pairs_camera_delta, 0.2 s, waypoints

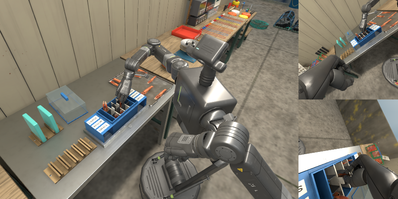R -161 5 1074, -35 67 66, -8 67 -73, 0, tips 15 37 125, 17 55 126, 6 44 73, -10 40 65, -22 39 59. L 87 183 573, -7 73 68, 82 43 -37, 9, tips 15 -30 124, 16 -65 126, 6 -43 74, -10 -40 66, -21 -40 59. Base. Camera 1753, 7 -73 -68

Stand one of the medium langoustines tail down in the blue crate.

R: position x=+0 y=+0 z=+0 thumb thumb_x=+0 thumb_y=+6 thumb_z=+0 index index_x=+0 index_y=-5 index_z=+0 middle middle_x=+0 middle_y=+0 middle_z=+2 ring ring_x=+0 ring_y=+0 ring_z=+2 little little_x=+0 little_y=+0 little_z=+0 | L: position x=+0 y=+0 z=+0 rotation rx=-0.3 ry=+0.2 rz=+0.5 grip=+1 thumb thumb_x=+0 thumb_y=+0 thumb_z=+0 index index_x=+1 index_y=+0 index_z=+0 middle middle_x=+0 middle_y=+0 middle_z=+0 ring ring_x=+0 ring_y=-1 ring_z=+0 little little_x=+0 little_y=+0 little_z=-1 | base forward=+0 left=+0 turn_left=+0.0
